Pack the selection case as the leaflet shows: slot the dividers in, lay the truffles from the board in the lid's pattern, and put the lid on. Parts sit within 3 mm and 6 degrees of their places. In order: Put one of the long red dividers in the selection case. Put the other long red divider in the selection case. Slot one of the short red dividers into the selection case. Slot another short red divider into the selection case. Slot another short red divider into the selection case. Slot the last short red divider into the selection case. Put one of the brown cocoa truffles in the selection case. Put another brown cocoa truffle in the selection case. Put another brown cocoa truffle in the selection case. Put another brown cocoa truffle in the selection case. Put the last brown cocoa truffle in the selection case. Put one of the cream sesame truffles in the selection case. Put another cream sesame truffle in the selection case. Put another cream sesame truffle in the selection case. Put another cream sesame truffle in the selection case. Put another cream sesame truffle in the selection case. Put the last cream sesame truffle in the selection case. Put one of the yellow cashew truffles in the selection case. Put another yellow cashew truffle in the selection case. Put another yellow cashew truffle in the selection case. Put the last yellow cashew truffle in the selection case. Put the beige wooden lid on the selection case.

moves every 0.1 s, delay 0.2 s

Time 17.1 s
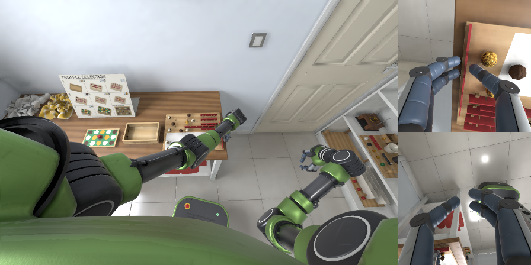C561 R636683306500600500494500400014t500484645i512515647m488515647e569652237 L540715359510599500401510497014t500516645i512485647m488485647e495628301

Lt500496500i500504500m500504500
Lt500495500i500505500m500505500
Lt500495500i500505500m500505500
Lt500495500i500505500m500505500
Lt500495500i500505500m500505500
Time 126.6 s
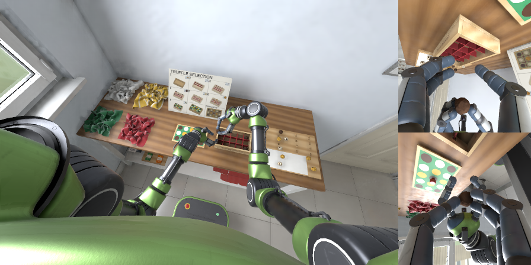C561 R532677353449583476542500409015t500484645i512517646m488516646e561646266 L523694350569569521471500596032t500525645i512476646m488476647e446653246

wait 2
R506501498501499497500 L492499500499498502500
R512503496502498494500 L482498500499497504500
R523505493504496489500 L467497501498494507500
R532507491506494486500 L454497502497492509500
R539509489508493483500 L444496503495490511500
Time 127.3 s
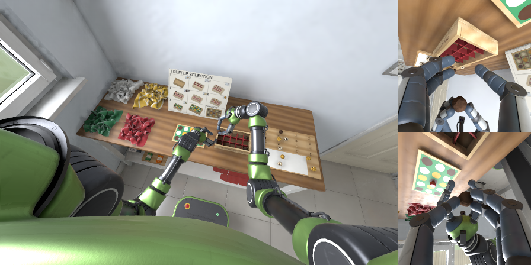C561 R533678353453585477543500410015t500484645i512517646m488516646e561646265 L521694350567571522469500595032t500525645i512476646m488476647e446653246

R543510488509492481500 L439496504494489512500
R545511488509492480500 L437496504494489513500
R546511488509492480500 L436496504494489514500
R546511488510492480500 L435496505493488514500
R546511488510493480500 L435496505492488513500
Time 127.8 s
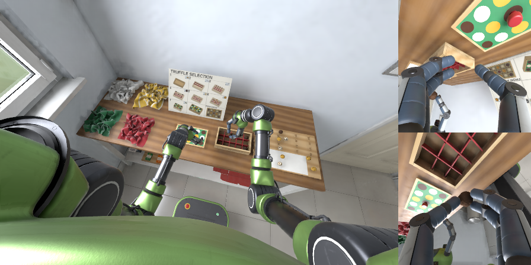C561 R550682349476596484551498414015t500484645i512517646m488516646e562648260 L498693352553581525457501590032t500525645i512476646m488476647e446652241

R546511487511493480500 L435496505492488513500
R546511487511493480500m500494498 L434496505492488513500
R546512487512493481500 L434496505492488513500
R546512487512493481500 L434496505491489512500
R546512487512493481500 L435496505490489512500
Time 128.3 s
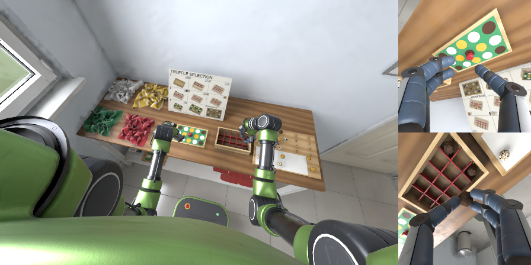C561 R570687345506600498559495420015t500484645i512517646m488516646e562651249 L471692354533592523442500582032t500525645i512476646m488476647e449652243

R546512487513493481500 L435496506490488512500
R546512487514493482500 L434496506490488511500
R546513487514493482500t500504499 L434496506490488511500
R546513487514494482500i500499500m500493498 L436496505490489510500
R546515487514494483500t500505498i500498499 L441496505490490509500
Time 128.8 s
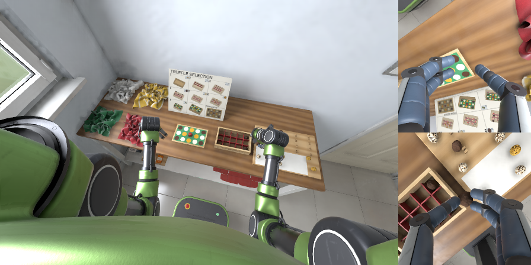C561 R590692340531593517566492425015t500484645i512517646m488516646e560653235 L443690357515598514430500571032t500525645i512476646m488476647e451653252

R543523488514494484500t500506498m500492497 L452497504491491508500
R538533489513495486500t500507498i500498499m500491497 L464497503493493506500
R527541491509497490500 L479498501496496504500
R517544493506499494500i500498500
R508538496t500507498m500490497
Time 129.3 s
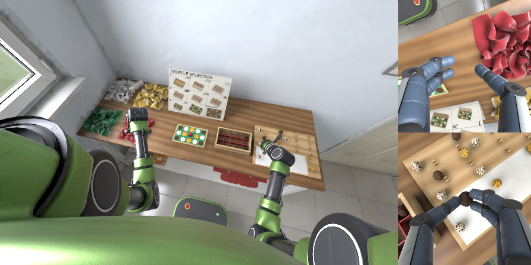C561 R609700336549579538570491429014t500485645i512516645m488516647e557653225 L420689359502600502420501560032t500525645i512476646m488476647e450653265

R503528498
R500519499t500506498i500499500m500491497
R500513499t500504499m500493498
R499508499t500501499i500499500m500498499
Rt500499500i500501500m500501500
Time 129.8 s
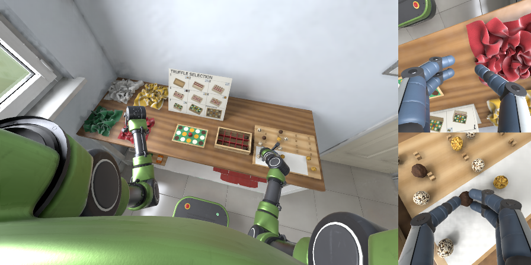C561 R613714335552574543570491430013t500486645i512515645m488516647e556653225 L417689359500600500419500559032t500525645i512476646m488476647e449653266

Rt500498500i500503500m500502500
Rt500497500i500504500m500503500
Rt500496500i500505500m500504500
Rt500492500i500506501m500507500
Ri500504501m500508500
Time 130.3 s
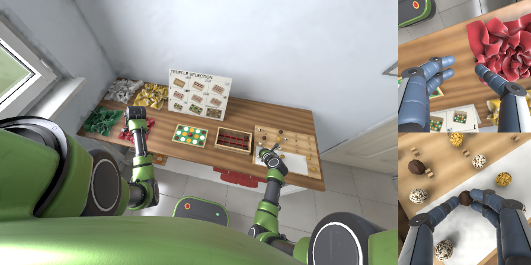C561 R613717335552574543570491430017t500483645i512517645m488517647e557653225 L418689359500600500419500559032t500525645i512476646m488476647e449653266

Rt500496500m500508500
Rm500506500
R501499499i500501500
R501494499499499502500m500502501
R501489500497498504500
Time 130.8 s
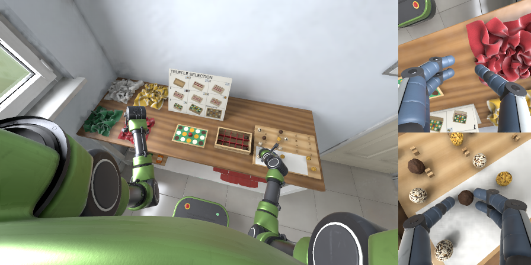C561 R613717335552574543570491430031t500476645i512522646m488525646e557653225 L418689359500600500419500559032t500525645i512476646m488476647e449653266

R502487501493496508500m500498500
R502487501490495511500m500496500
R503488501487494514500
R503490500485493516500
R504490501484493516500
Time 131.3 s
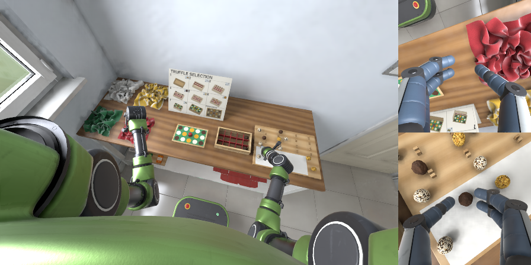C561 R613714335545580540574492433032t500476645i512523646m488526647e558653228 L418689359500600500419500559032t500525645i512476646m488476647e449653266

R504491501483493516500
R503492501482493516500
R503492501482493516500
R503493502483494515500
R503494502484495514500
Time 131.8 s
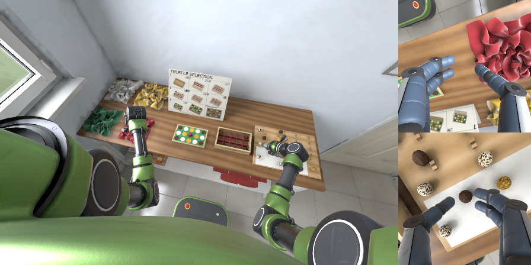C561 R614711336522595523582495442031t500476645i512523646m488524647e567652241 L417689359500600500419500559032t500525645i512476646m488476647e449653266

R502495502486496511500
R501495501490497509500
R500497500494498505500
R500498499
hold
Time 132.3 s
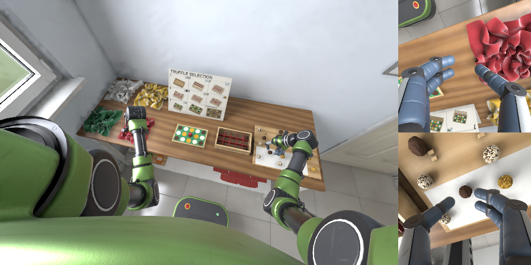C561 R614709336502600503586499449031t500476645i512523646m488523647e578647255 L417689359500600500419500559032t500525645i512476646m488476647e449653266

hold
hold
R501500500
hold
hold
hold
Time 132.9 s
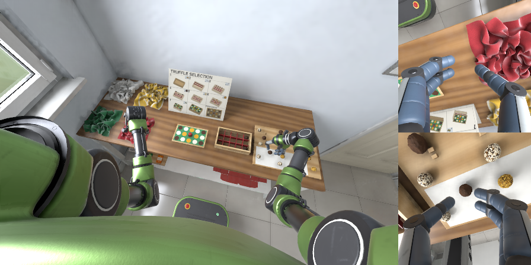C561 R615708336500600500586500450031t500476645i512523646m488523647e579647257 L417689359500600500419500559032t500525645i512476646m488476647e449653266

R501507500
R501515500
R501521500
R500521500
R500515500500500500500
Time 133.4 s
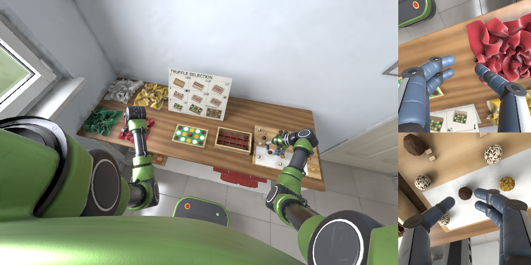C561 R615712336500600500586500450031t500476645i512523646m488523647e580646258 L417689359500600500419500559032t500525645i512476646m488476647e449653266

hold
hold
Rt500504500i500496500m500496500
Rt500505500m500495500
Rt500505500i500496500m500495500
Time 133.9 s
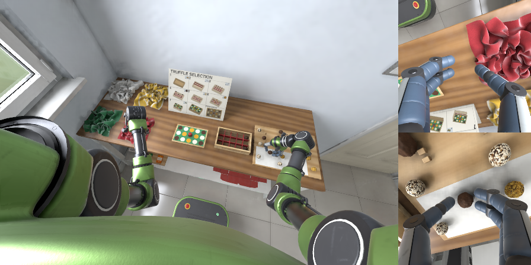C561 R615716336500600500586500450031t500476645i512523646m488523647e580646259 L417689359500600500419500559032t500525645i512476646m488476647e449653266

Rt500505500i500496500m500495500
Rt500505500i500496500m500495500
Rt500505500i500496500m500495500
Rt500499500i500496501m500500499
Ri500495500m500500499
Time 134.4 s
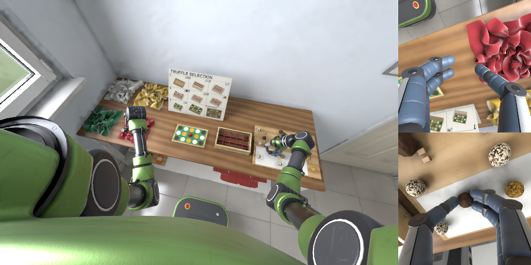C561 R615716337500600500586500450018t500482646i512517646m488518647e580646259 L417689359500600500419500559032t500525645i512476646m488476647e449653266

Rt500504499i500499500m500496499
Rt500509498i500498499m500494499
Ri500499499
Rt500507497i500497498m500494498
Ri500495498m500493498
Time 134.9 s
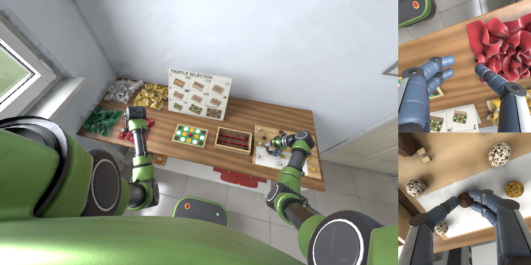C561 R615716337500600500586500450015t500484646i512515647m488517647e580646259 L417689359500600500419500559032t500525645i512476646m488476647e449653266

hold
Rt500506498
hold
hold
R500491499
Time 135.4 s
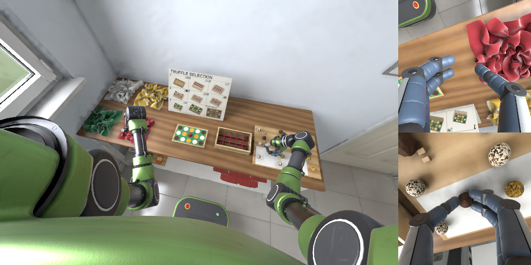C561 R615716336500600500586500450015t500484645i512515647m488516647e580646259 L417689359500600500419500559032t500525645i512476646m488476647e449653266

R499481499
R494467501
R487459504
R470466510
R454478515499499500500t500507498i500495498m500493497
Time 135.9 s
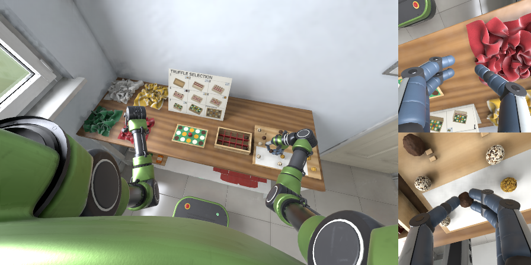C561 R614710337500600500586500450014t500484645i512515646m488516647e579646258 L417689359500600500419500559032t500525645i512476646m488476647e449653266

R443490519t500508498m500492497
R438496522499499499500
R437499522i500495498
R437499522500499499500
R437499521t500508497
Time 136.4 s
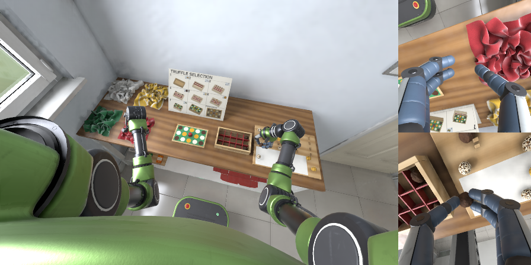C561 R594702344501600499587498451014t500484646i512515646m488516647e573648258 L417689359500600500419500559032t500525645i512476646m488476647e449653266

R437499521500499500500i500494498
R439500520500499500500
R444501519m500492497
R456505515
R470508510500500500500
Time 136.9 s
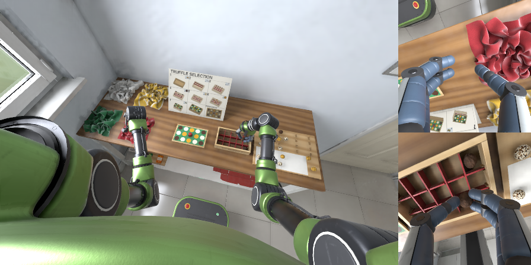C561 R568702354503600498587497452014t500484646i512515646m488516647e566647261 L417689359500600500419500559032t500525645i512476646m488476647e449653266

R484507505
hold
hold
hold
hold
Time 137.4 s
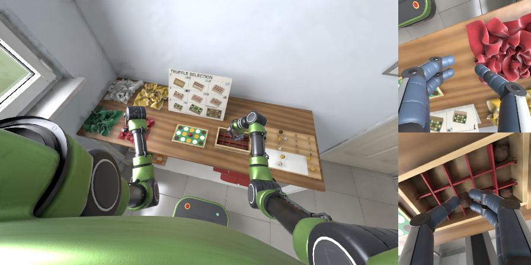C561 R558705357503600498588496452014t500484646i512515646m488516647e563646264 L417689359500600500419500559032t500525645i512476646m488476647e449653265

R501507499
R501514499501500500500
R501518499
R501517499t500506498i500496499m500494498
R500511498t500502499i500499499m500498499
R500505499t500499500i500501500m500501500
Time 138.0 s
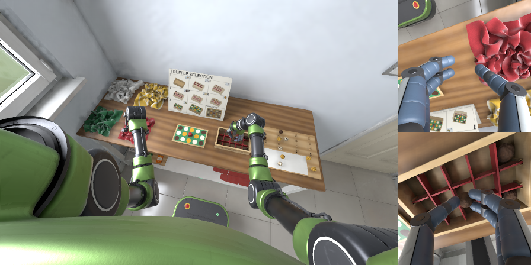C561 R558709357503600498588497452014t500484646i512515646m488516647e563646264 L418689359500600500419500559032t500525645i512476646m488476647e449653266

Rt500498500i500502500m500502500
Rt500497500i500503500m500503500
hold
Rt500498500i500501500m500501500
Ri500501500
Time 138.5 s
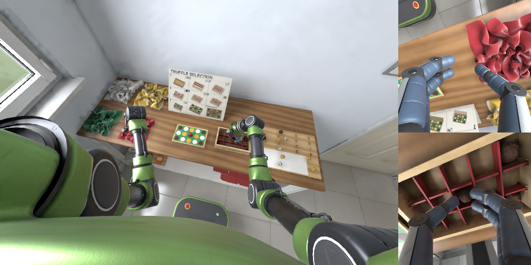C561 R558712357503600499588497452019t500481646i512517646m488518647e563646264 L417689359500600500419500559032t500525645i512476646m488476647e449653266

hold
hold
R501491499
R504482499500501500500t500496500i500504501m500504500
R518475500501506502500t500495500i500505501
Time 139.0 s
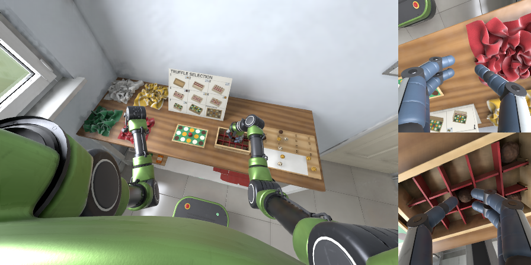C561 R558712357503600499588497452022t500480646i512519646m488519647e563646264 L417689359500600500419500559032t500525645i512476646m488476647e449653266

R534474502502511504500i500504500m500504500
R550481503503516505500
R561490504505520506500
R566496504506522506500
R568499504506523506500
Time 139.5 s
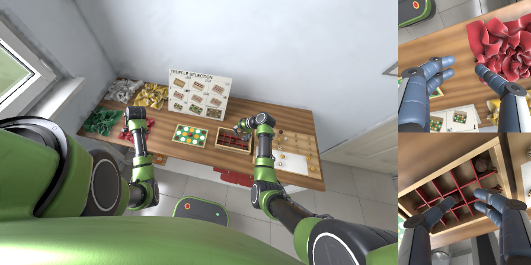C561 R570703358499600501581502441031t500475646i512523647m488523647e566647263 L418689359500600500419500559032t500525645i512476646m488476647e449653266

R568499504506523506500
R567500504507522505500
R564503504507522504500
R559506504507520503500
R544512502505515502500
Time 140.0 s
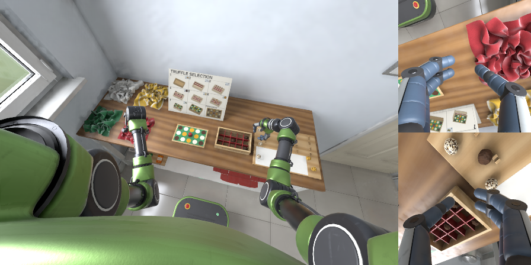C561 R598703361491599512556515419031t500475646i512523646m488524647e574646262 L417689359500600500419500559032t500525645i512476646m488476647e449653266

R527517501503509501500
R512514500
hold
R501502499
hold
